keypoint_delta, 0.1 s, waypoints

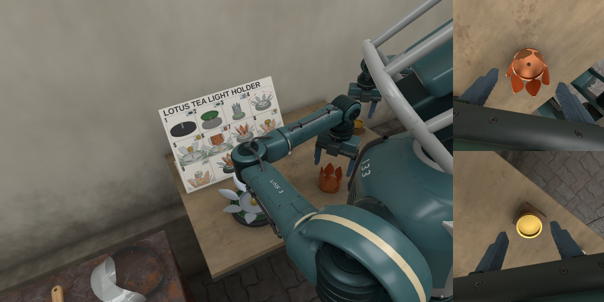R 449 627 900, -1 100 0, 95 1 -31, 65. L 265 620 621, -2 100 0, 79 1 -61, 90. Base. Camera 1571, -7 64 76, 99 11 0

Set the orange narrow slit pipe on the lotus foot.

R500500501 L499505500504500496497500502 B500500500
